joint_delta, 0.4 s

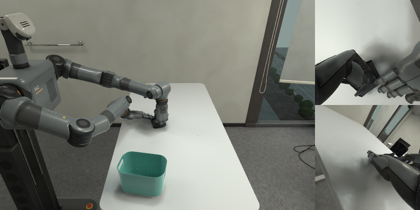R joints 65 20 -73 84 -148 53 -119, 521 184 -18, 8 15 -99, 87 47 15, 27, tips 58 103 74, 33 140 100, 6 153 101, -22 146 95. L joints 63 26 -51 63 62 -97 -28, 637 154 36, -23 60 -77, -27 72 64, 0, tips 15 -34 123, 24 -49 125, 6 -47 125, -13 -48 121. Torso joints 717. Camera 658 -917 711, -1 88 -47, 100 1 -1

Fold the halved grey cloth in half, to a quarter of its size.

R498499498498502498499501t500501500i500503496m500500500r500497503 L481519491567502494430500t506466484i498520490m500509495r500501500
